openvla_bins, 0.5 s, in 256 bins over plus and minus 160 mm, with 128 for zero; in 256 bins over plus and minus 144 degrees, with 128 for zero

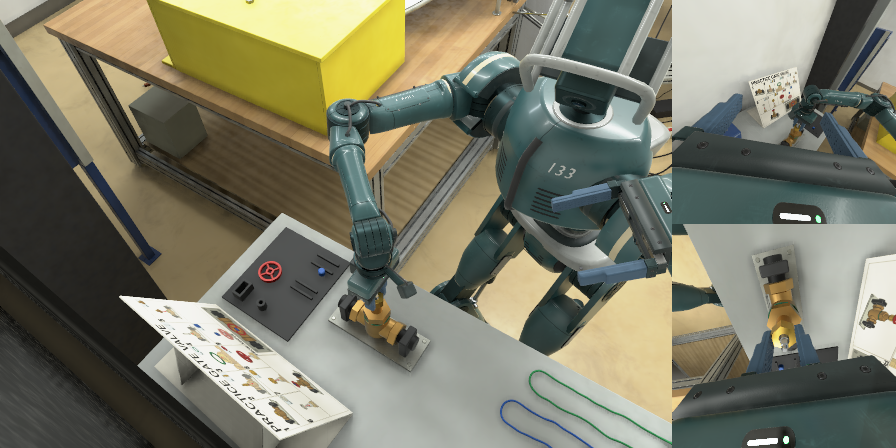R 80 148 1046, 9 60 80, -57 69 -45, 30. L 312 19 679, -94 23 27, -1 -77 63, 110. Base. Camera 1077, -10 -60 -79

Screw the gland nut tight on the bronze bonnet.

128 128 128 133 160 170 46 128 128 128 128 128 128 255 128 128 128
